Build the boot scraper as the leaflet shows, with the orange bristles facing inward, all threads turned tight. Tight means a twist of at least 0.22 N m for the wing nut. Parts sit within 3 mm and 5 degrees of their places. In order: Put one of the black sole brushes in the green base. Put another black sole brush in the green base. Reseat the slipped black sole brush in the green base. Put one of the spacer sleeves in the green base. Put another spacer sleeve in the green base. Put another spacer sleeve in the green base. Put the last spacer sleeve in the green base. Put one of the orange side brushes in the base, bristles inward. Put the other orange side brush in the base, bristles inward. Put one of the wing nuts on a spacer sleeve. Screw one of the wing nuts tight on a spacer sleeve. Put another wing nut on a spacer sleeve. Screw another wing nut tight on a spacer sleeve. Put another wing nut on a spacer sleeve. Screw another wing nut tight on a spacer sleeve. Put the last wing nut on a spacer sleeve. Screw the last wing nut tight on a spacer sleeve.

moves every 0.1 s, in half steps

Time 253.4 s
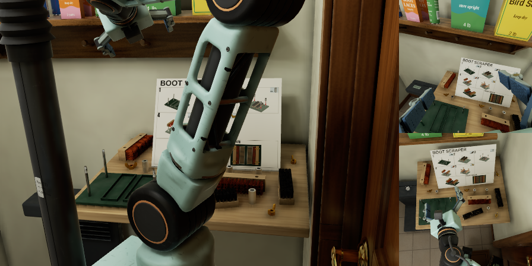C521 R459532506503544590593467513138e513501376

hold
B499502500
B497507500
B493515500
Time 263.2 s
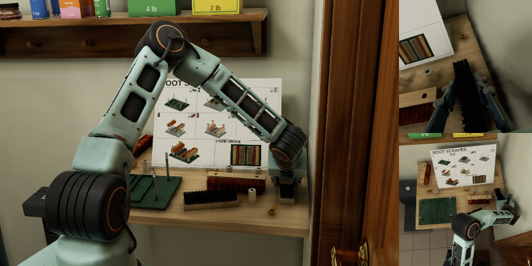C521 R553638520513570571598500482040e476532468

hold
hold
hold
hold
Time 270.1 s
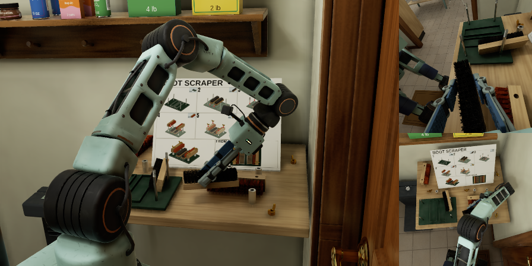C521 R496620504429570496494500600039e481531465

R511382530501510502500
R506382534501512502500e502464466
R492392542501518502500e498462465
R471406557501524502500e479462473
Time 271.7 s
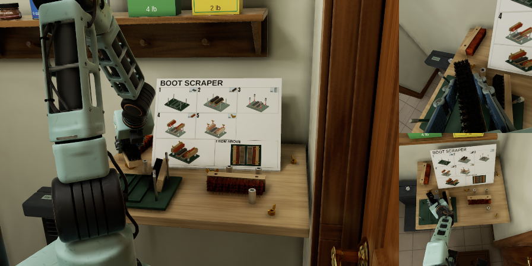C521 R439612537474568568593500536039e442499432

R468540484498542499500e432508495
R470540484498540499500e414514498
R478544481498544499500e393526498
R484544482500546500500
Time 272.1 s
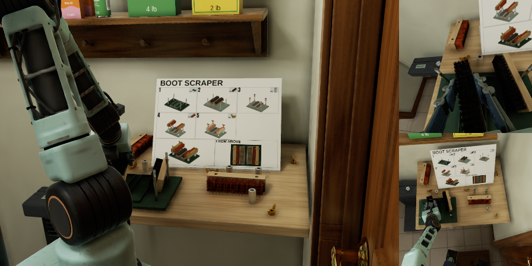C521 R433623533500570571600500500039e423502431

R491538482502542499500
R494528485502532499500
R495518491500520500500
hold
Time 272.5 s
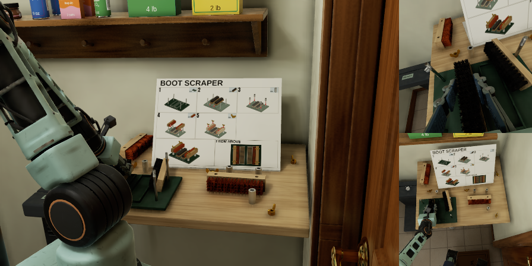C521 R431628530514569570598500480039e403511429

hold
hold
R501514502
R501526504502500499500
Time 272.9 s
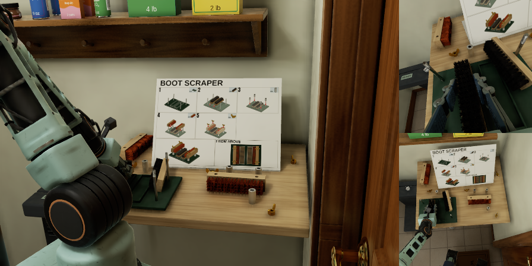C521 R431630531514569571598500480039e402512430

R501526504
R500518500
R500510500
hold
hold
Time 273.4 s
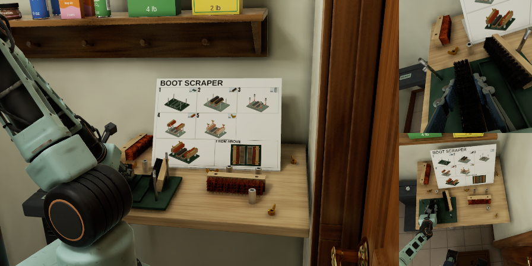C521 R431633531514568571598500480039e399515432

R501500502500500500500
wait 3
R500500500
hold
hold
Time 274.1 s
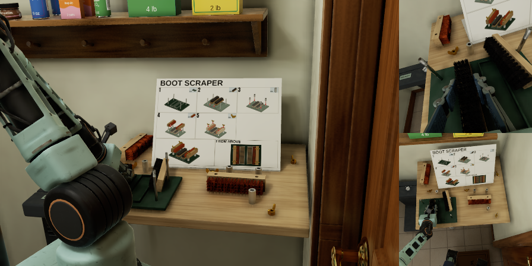C521 R431633531514569571598500480039e399515432

hold
R500500500500500500510
R500500500500500500506
hold
hold
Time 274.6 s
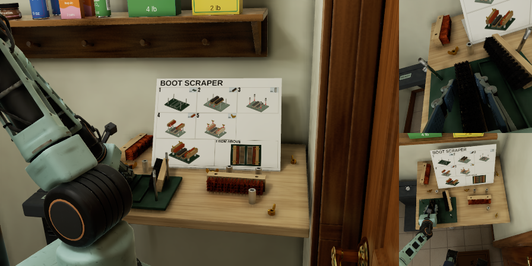C521 R431633531514569571598500480045e399515432

hold
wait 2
Re486510496
Re470518490
R500500500e463524488
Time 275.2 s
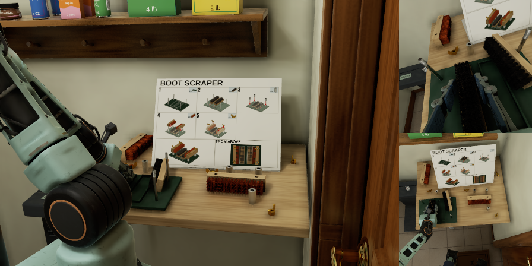C521 R431633531514569571598500480045e396517431

Re461526489
Re461530487
Re458532485
R501500502e458536485
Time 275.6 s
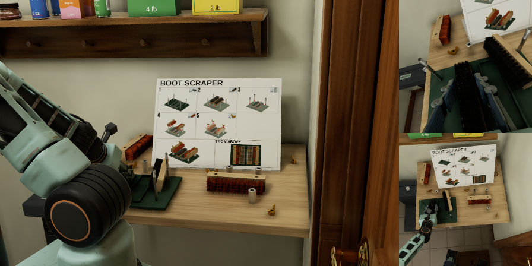C521 R431633531514569571598500481045e387523428

R502500501500502500500e456540486
R500500500e467530489
hold
R500500500
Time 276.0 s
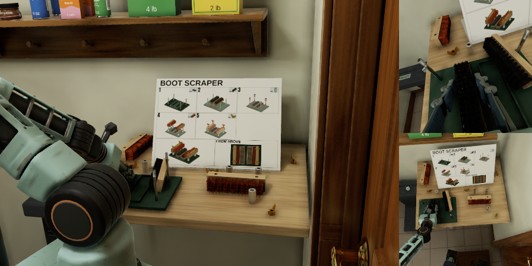C521 R431633531514569571598500480045e381529426

hold
hold
R501474496502496499500
R504448493502488501500
R514444498507468502500
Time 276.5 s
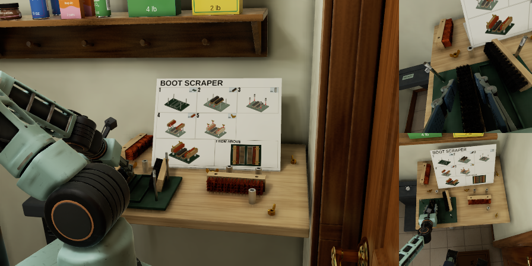C521 R431629530513568572598500482045e385523424

R529454506509450502503
R545452505500448500500
R564450498487460500505e605438544
R575460486471486500500e577456519
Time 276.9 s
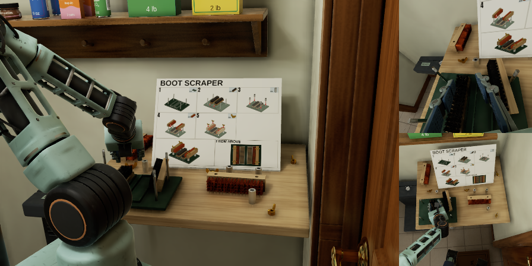C521 R442616530486569571598501518051e400514433

R578476481458512500500e536482510
R578498483461524507500e527502536
R574522489470526519500e536514565
R557534494482522524500e543516569
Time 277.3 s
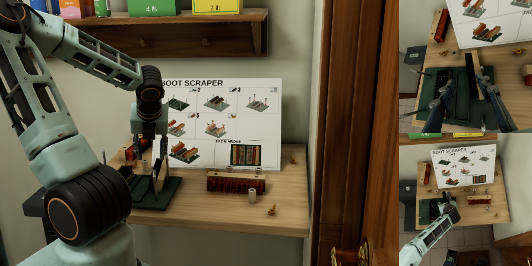C521 R456614527488584553599509507051e409513441

R535530498492514523500e541514555
R517518501500508513500
R506508500501502504500
hold
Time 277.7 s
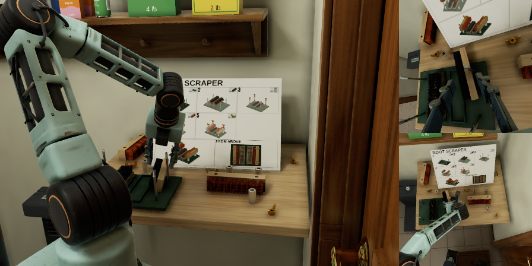C521 R463620526481585550597523497051e415515448

R498498501500500500500
hold
R500500500
R500504500
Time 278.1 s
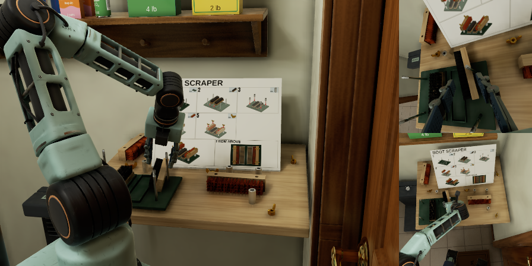C521 R463619526481585550597523497051e415515448

R496524499
R489544499
R489546499
R492538500
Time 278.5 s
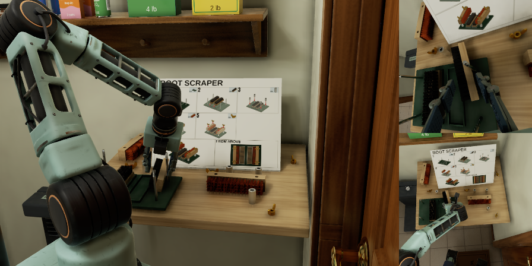C521 R461627526481585550597523497051e414518451

R496520501
hold
R499500498
R499500498499500498476
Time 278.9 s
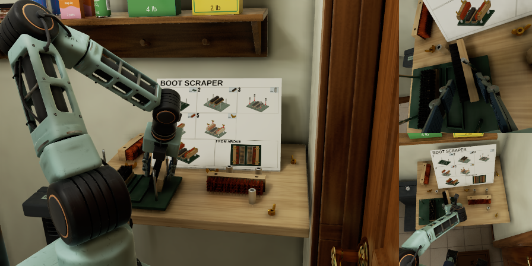C521 R461630526481585550597523497051e414519453

R500500500
hold
hold
hold
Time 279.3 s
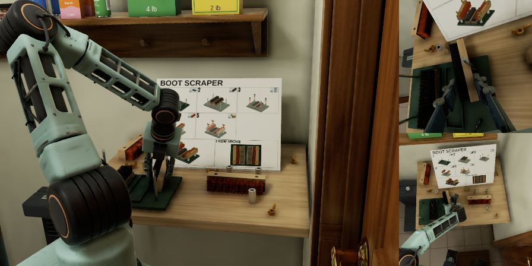C521 R461630526482585550597522497039e414519452

hold
hold
hold
R498474501e496490487
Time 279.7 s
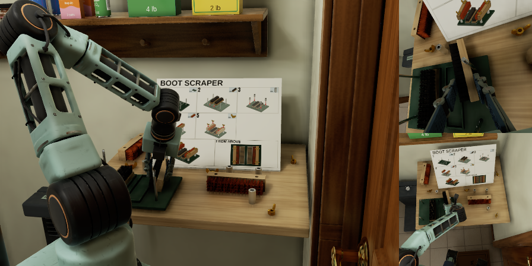C521 R461629526482585550597522497039e414519452

R496446501501500502500e497476468
R494422500501500504500e503466453
R496408501500500506500e510462449
R503394497500500513500e523458451
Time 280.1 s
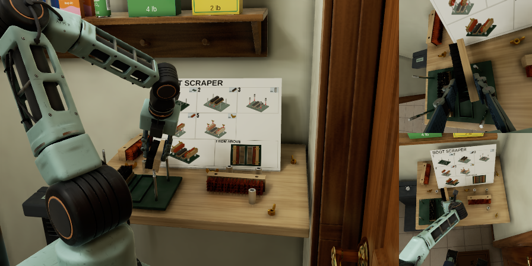C521 R460611526479584549597526497039e414512443

R518396491501502518500e541460463
R546430474503502530500e566474499
R572466460503502539500e591492540
R577502457504502543500e602510564
